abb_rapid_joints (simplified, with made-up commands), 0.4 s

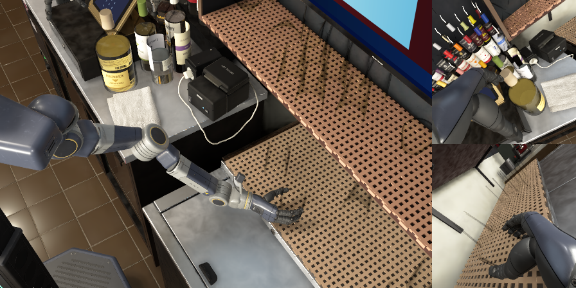R joints 49 50 108 26 -76 36 78, 289 -829 913, 61 -78 -17, -79 -62 0, 74, tips 15 2 124, 21 91 125, 4 92 125, -13 92 122, -28 89 109. L joints 11 90 -42 67 70 -91 4, 576 -7 1324, -1 -12 -99, -69 72 -8, 96, tips 15 12 123, 21 -106 124, 4 -106 125, -13 -107 122, -28 -104 102. Torso joints 707. Camera -581 -789 2258, 61 15 -78, 23 -97 -1
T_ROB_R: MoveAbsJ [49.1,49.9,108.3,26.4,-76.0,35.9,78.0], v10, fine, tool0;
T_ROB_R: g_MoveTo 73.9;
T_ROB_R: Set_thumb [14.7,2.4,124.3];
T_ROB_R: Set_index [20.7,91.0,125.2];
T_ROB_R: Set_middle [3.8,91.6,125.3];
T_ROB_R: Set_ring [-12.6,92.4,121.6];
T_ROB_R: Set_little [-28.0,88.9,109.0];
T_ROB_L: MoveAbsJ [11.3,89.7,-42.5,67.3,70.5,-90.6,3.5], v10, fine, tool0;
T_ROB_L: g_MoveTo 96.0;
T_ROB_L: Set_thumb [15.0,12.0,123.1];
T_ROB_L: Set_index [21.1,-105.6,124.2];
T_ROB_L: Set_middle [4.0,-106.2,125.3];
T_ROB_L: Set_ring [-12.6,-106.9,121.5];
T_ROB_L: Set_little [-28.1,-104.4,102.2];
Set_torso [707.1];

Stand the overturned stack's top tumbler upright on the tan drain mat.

T_ROB_R: MoveAbsJ [48.9,49.9,108.3,26.6,-76.0,35.9,78.2], v10, fine, tool0;
T_ROB_R: g_MoveTo 61.7;
T_ROB_R: Set_thumb [15.3,1.7,124.3];
T_ROB_R: Set_index [20.7,91.1,125.3];
T_ROB_R: Set_middle [3.8,92.1,125.3];
T_ROB_R: Set_ring [-12.6,93.5,122.1];
T_ROB_R: Set_little [-28.0,89.3,109.0];
T_ROB_L: MoveAbsJ [11.3,89.7,-42.5,67.4,70.5,-90.6,3.5], v10, fine, tool0;
